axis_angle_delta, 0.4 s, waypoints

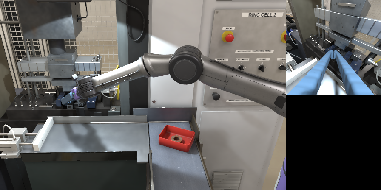R 1201 408 118, 82 -15 -55, -16 -99 4, 0. Camera 13 1018 833, 61 -63 -47, -72 -69 0

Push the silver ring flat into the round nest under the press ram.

position: -0.1 -0.2 0.0; rotation: -0.81 -0.03 -0.59 1.7
